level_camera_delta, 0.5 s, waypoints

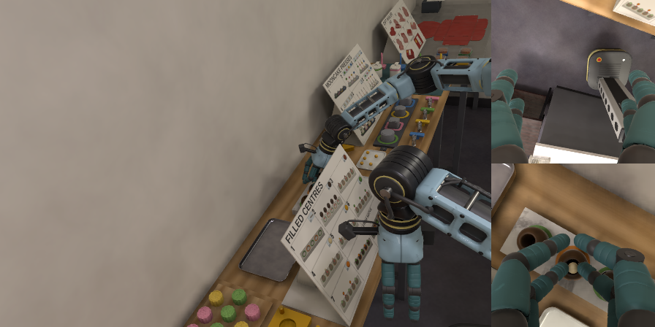R 50 896 1149, -50 87 0, 1 0 100, 3, tips 19 -11 130, 19 9 130, -19 13 131, -19 -13 131. L 145 599 463, 0 100 0, 23 0 97, 112, tips 19 66 131, 19 -66 131, -19 -66 131, -19 66 131. Base. Camera 1823, -11 56 82, 98 19 0

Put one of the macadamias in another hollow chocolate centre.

R500500500500500500516t500493501i500509501m500505500r500495500 L500500500 B500500500
